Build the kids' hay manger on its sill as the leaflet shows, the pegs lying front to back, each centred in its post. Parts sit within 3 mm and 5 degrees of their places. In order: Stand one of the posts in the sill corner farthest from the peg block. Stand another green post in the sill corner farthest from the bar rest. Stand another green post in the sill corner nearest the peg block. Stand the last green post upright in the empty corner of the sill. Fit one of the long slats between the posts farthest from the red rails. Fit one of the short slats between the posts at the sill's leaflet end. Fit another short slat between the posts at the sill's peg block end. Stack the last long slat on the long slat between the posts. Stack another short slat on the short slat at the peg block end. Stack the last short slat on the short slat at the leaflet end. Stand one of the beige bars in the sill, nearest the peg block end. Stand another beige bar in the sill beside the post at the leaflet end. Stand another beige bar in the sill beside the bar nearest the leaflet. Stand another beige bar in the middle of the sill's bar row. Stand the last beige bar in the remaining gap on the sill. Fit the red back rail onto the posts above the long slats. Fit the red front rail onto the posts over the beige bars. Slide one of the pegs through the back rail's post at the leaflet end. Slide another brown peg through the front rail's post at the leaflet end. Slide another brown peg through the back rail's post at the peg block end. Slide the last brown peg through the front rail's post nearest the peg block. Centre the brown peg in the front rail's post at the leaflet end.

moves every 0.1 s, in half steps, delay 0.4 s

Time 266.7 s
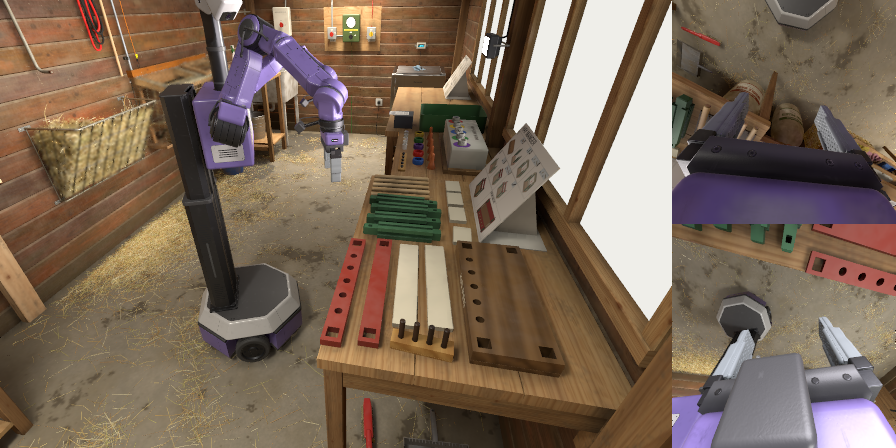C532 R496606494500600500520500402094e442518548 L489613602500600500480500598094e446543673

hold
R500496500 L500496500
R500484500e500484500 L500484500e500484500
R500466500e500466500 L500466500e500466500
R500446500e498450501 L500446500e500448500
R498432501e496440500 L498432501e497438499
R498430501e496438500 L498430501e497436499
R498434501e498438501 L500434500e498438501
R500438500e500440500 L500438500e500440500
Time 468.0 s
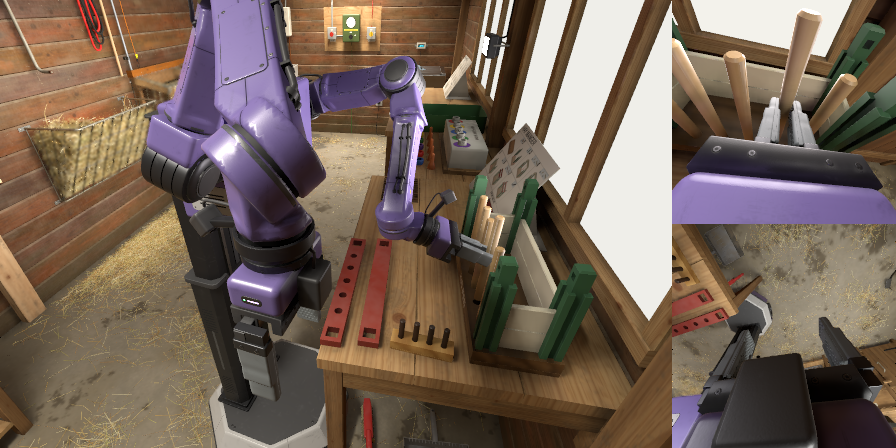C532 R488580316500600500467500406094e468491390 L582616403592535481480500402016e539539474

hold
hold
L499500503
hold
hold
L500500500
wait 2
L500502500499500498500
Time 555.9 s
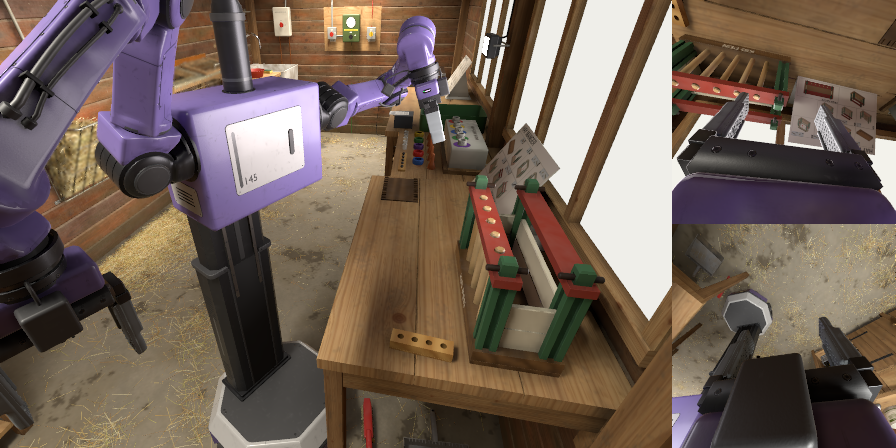C532 R436580308500600500436500423094e444491384 L563569466533594493519500598093e542557544

hold
hold
hold
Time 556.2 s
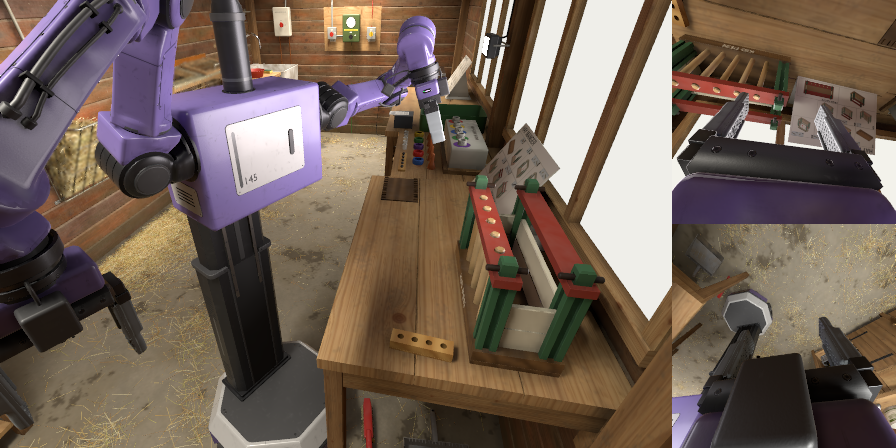C532 R436580308500600500436500423094e444491384 L563569466533594493519500598093e542557544

done
